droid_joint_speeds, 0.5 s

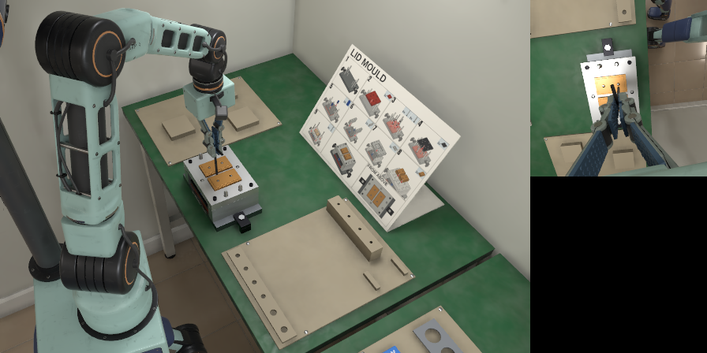R joints -65 14 -18 111 4 56 -63, 309 315 198, 1 -1 -100, -95 -31 0, 4. Torso joints 336. Base. Camera 115 -566 1059, 23 64 -73, 94 -33 1

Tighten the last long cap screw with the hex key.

[0.31, -0.19, 0.30, 0.23, -0.10, -0.08, -2.08, 1.00, 0.000, 0.000, 0.000, 0.000]
